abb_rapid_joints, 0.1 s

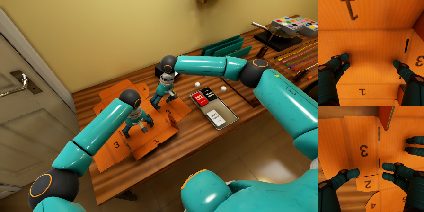R joints 84 45 -72 74 94 -80 -49, 546 -138 37, -4 16 -99, -6 99 16, 46, tips 0 -32 130, 12 30 131, -12 30 131. L joints 82 29 -67 79 78 -89 -26, 494 27 18, 0 -1 -100, 1 100 -1, 102, tips 0 61 145, 12 -59 146, -12 -58 146. Torso joints 480. Base. Camera 188 101 631, 49 -30 -82, -54 -84 -1
T_ROB_R: MoveAbsJ [83.5,45.0,-71.9,73.5,94.0,-79.7,-49.4], vmax, fine, tool0;
T_ROB_R: g_MoveTo 45.5;
T_ROB_R: Set_thumb [0.0,-32.3,130.2];
T_ROB_R: Set_index [11.5,30.2,130.8];
T_ROB_R: Set_middle [-11.5,30.4,130.8];
T_ROB_L: MoveAbsJ [81.9,29.2,-67.4,79.3,77.5,-89.1,-25.5], vmax, fine, tool0;
T_ROB_L: g_MoveTo 101.8;
T_ROB_L: Set_thumb [0.0,60.8,144.9];
T_ROB_L: Set_index [11.5,-58.8,146.3];
T_ROB_L: Set_middle [-11.5,-57.6,146.2];
Set_torso [480.5];
Set_base [0.0,0.0,0.0];

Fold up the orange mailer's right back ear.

T_ROB_R: MoveAbsJ [83.7,42.2,-70.3,61.6,95.3,-79.2,-59.2], vmax, fine, tool0;
T_ROB_R: g_MoveTo 46.0;
T_ROB_R: Set_thumb [0.0,-32.3,129.7];
T_ROB_R: Set_index [11.5,30.9,130.9];
T_ROB_R: Set_middle [-11.5,30.6,130.7];
T_ROB_L: MoveAbsJ [81.3,28.7,-68.0,78.7,77.4,-88.9,-25.7], vmax, fine, tool0;
T_ROB_L: g_MoveTo 86.8;
T_ROB_L: Set_thumb [0.0,56.2,145.9];
T_ROB_L: Set_index [11.5,-56.8,146.7];
T_ROB_L: Set_middle [-11.5,-56.1,146.7];
Set_base [-0.1,-0.1,0.0];
